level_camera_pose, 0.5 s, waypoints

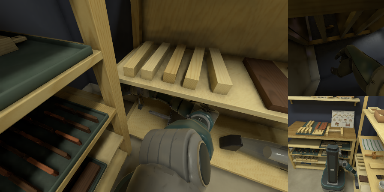R -201 488 537, -73 50 46, -68 -56 -47, 19, tips 15 24 124, 15 72 126, 7 44 75, -10 40 66, -21 39 60. Base. Head -68 44. Camera 733, 0 70 72, 100 0 0
R450622384427550546432444453019t500500500i500500500m500500500r500500500l500500500 B500500500 E500500

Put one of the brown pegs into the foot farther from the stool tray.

R417646377425566508450452428019i499499499m500500499
